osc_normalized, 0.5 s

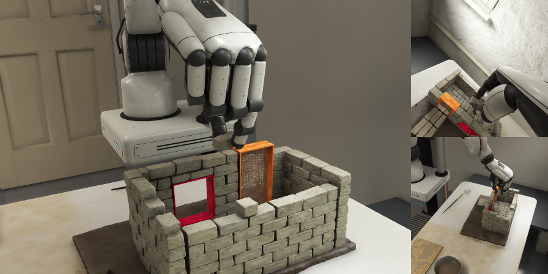R 133 631 184, 1 -2 -100, -21 98 -2, 4, tips 22 48 176, 25 82 179, 9 64 89, -15 61 79, -31 59 72. Camera 389 1142 362, -38 -87 -31, -91 41 -4

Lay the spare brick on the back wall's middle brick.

[-0.333, 0.458, -0.190, 0.014, 0.002, -0.265, 1.00, 0.010, 0.000, 0.000, 0.000, 0.000, 0.000, 0.000, 0.000, 0.000, 0.000, 0.000, 0.000, 0.000, 0.000, 0.000]
